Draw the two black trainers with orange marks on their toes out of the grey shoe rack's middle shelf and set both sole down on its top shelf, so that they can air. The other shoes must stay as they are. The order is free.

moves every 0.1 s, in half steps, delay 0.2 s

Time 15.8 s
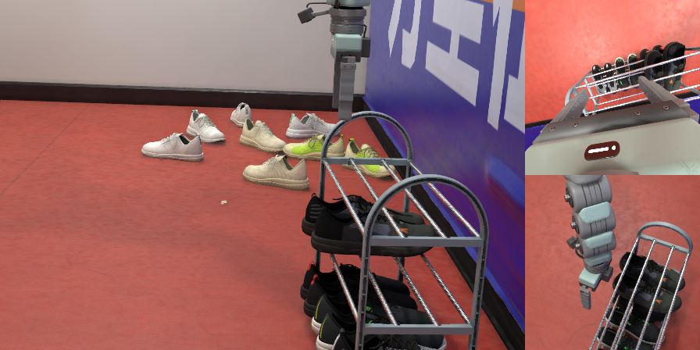C515 R542576667500600500499500600110e519457688

hold
R500506500
R500518500e500518500
R500532500e499532498
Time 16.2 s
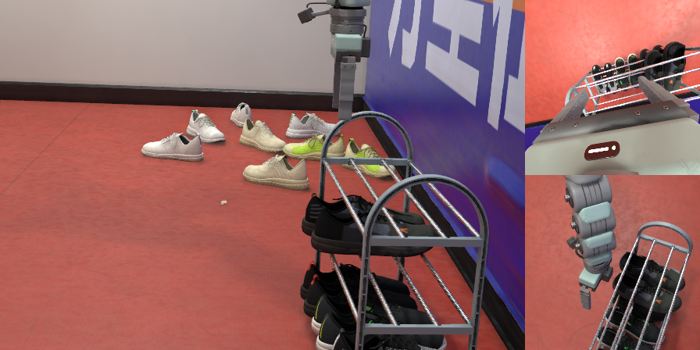C515 R542577667500600500499500600110e519457688

R498534501e497534500
R500524500e497524500
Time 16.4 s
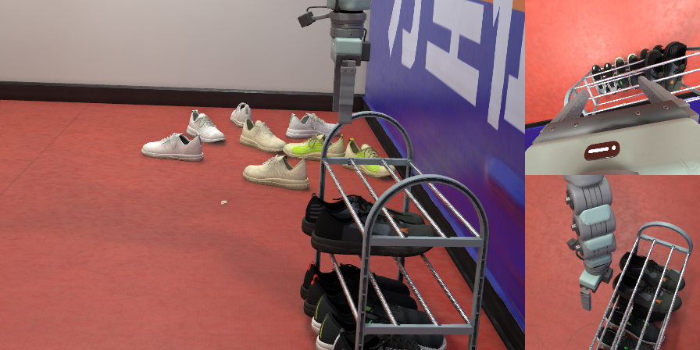C515 R542579667500600500499500600110e519458688

Re500510500
hold
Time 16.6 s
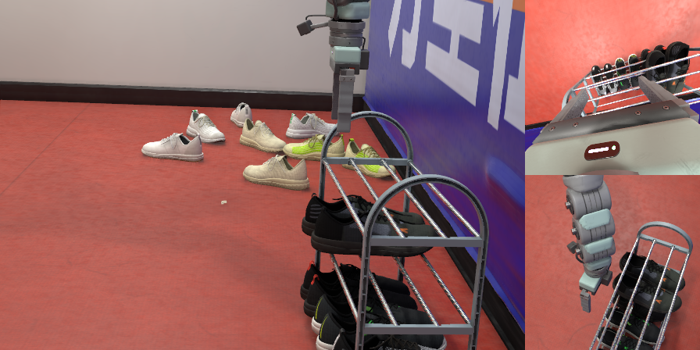C515 R542583667500600500499500600110e519463687

hold
hold
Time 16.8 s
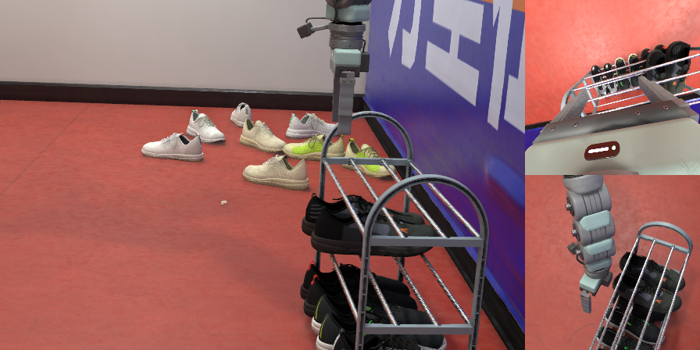C515 R542583667500600500499500600110e519464687

hold
R490514497509500498460
R482530496519500495460e487542477
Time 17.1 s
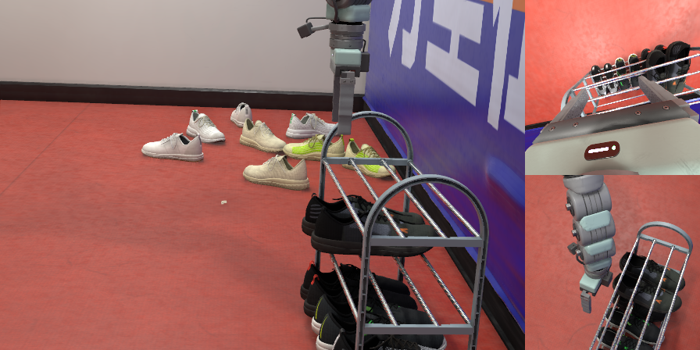C515 R542583667500600500499500600110e519464687

R471544489529498492460e476568470
R471550489533496487500e465584456
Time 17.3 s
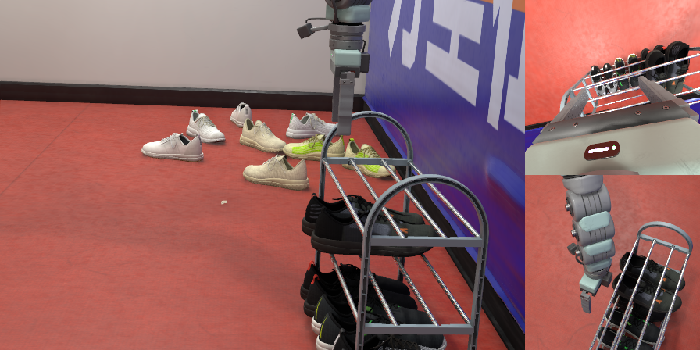C515 R542584667500600502499498600110e519465686

R471556489531492481460
R471560489527490476460
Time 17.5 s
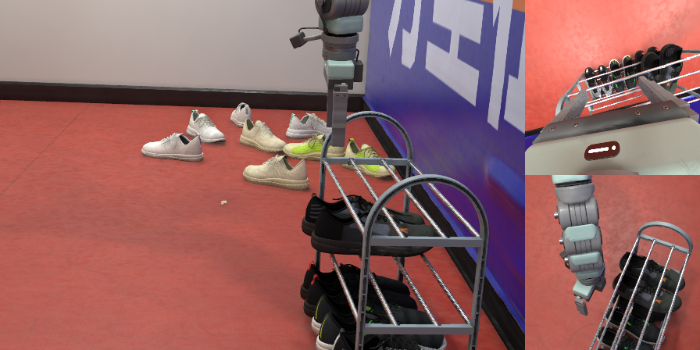C515 R538589666502599513498487599107e516472683

R470562491525488473460
R469560494521488468460
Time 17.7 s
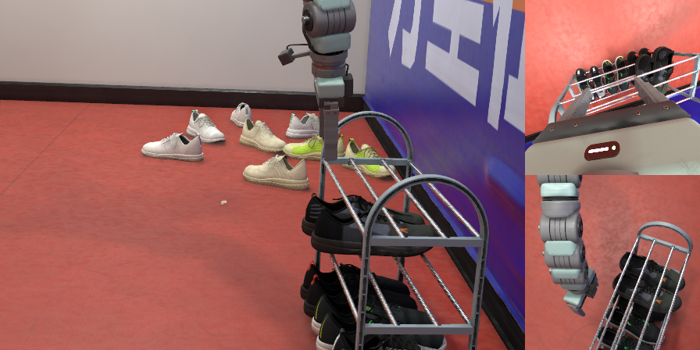C515 R535595665508597525494475597089e512481678

R471558495514486466460
R473556498510486464464e404606479
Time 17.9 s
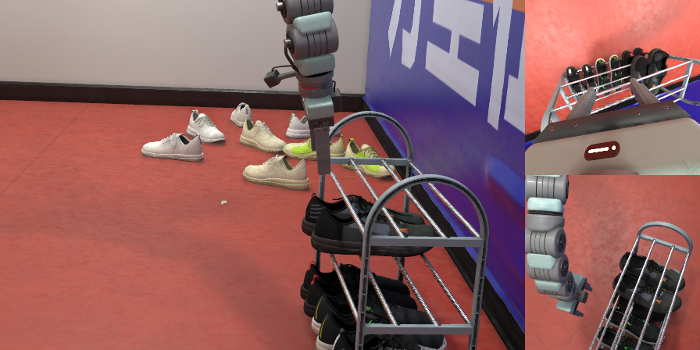C515 R532603664517592536485466593066e500499672

R480550503506488465500e407596489
R481546502501490466500e409588498
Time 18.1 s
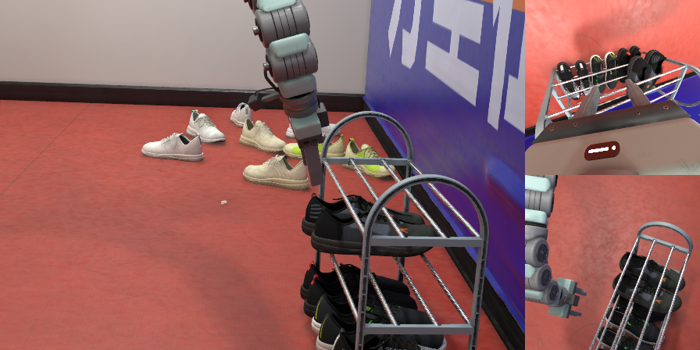C515 R529609663526587542475464590048e490511669

R483544508497492467500e412588511
R487544513496492465500e417576517
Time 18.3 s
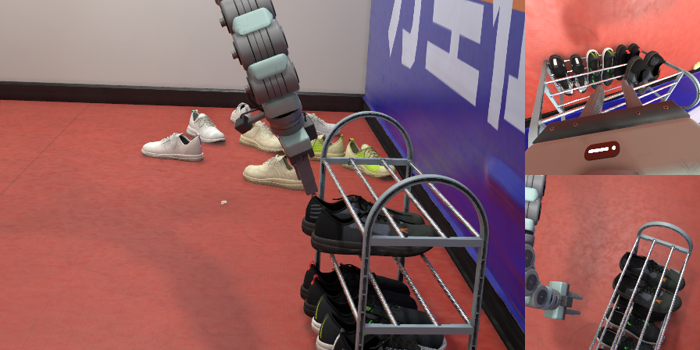C515 R526614664534583545467466588030e481520669

R490542523492494463500e427576530
R494540525489496463500e428580547
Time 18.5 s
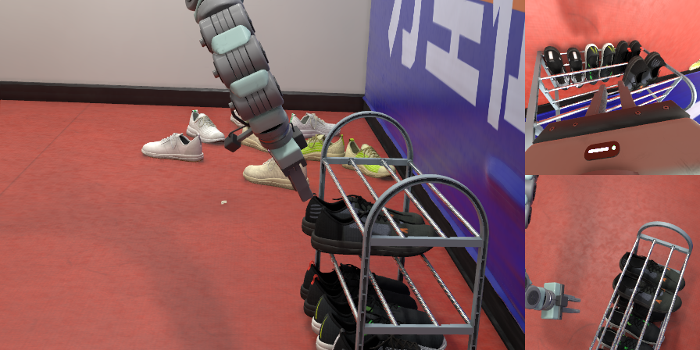C515 R525619665542578546460471587026e473528670

R497540538484498464500e429586569
R500536546483500465500e431590587
